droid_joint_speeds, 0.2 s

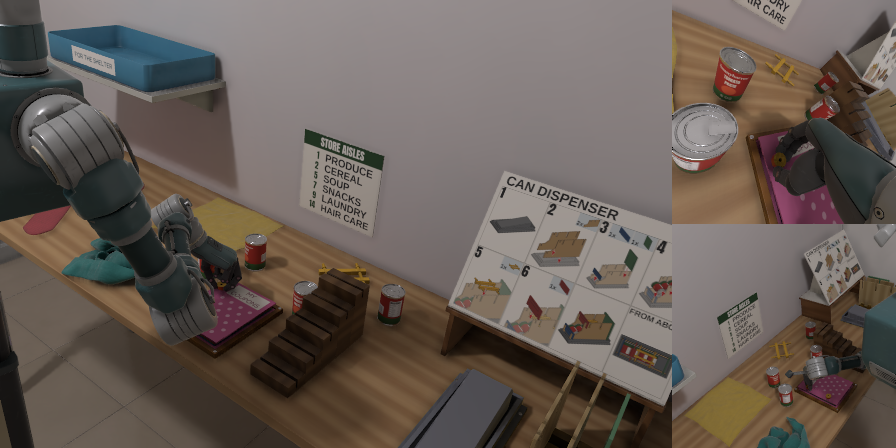R joints 21 13 -64 100 -13 -102 94, 420 18 44, 0 0 -100, 82 -57 0, 14, tips 15 33 123, 24 65 125, 7 61 125, -10 43 56, -22 41 51. Torso joints 826. Base. Camera -227 -974 861, 63 62 -47, 73 -68 10

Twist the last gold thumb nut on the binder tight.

[-0.08, -0.32, 0.23, -0.28, -0.18, -0.42, 0.43, 0.84, -0.006, -0.066, 0.023, 0.006, 0.037, 0.010, 0.001, 0.036, 0.013, 0.000, 0.000, 0.000, 0.000, 0.000, 0.000, 0.001, 0.000, 0.000, 0.00]
